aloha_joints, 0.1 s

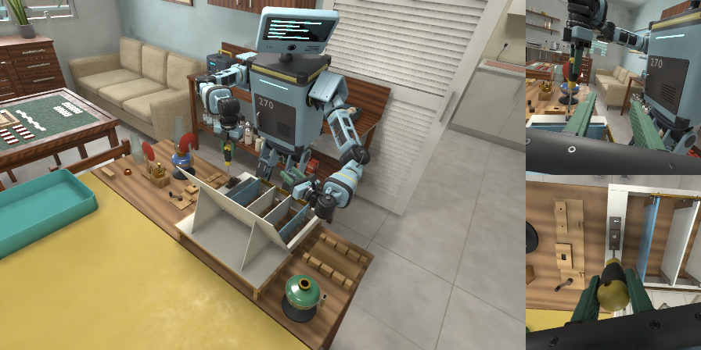R joints 102 -1 -83 68 -93 97 -129, 488 60 272, 0 -1 -100, -31 95 -1, 33. L joints 56 52 -42 60 -24 108 -94, 437 340 280, -27 -96 8, -96 27 -2, 46. Torso joints 502. Base. Camera 1250 805 942, -65 -47 -59, -63 78 7
[0.981, 0.907, -0.726, 1.050, -0.416, 1.891, -1.648, 0.42, 1.772, -0.026, -1.452, 1.182, -1.620, 1.686, -2.249, 0.30, 0.502, 0.000, 0.000, 0.000]

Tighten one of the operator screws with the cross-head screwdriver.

[0.981, 0.907, -0.726, 1.050, -0.416, 1.891, -1.648, 0.42, 1.766, -0.024, -1.455, 1.190, -1.623, 1.682, -2.244, 0.00, 0.502, 0.000, 0.000, 0.000]
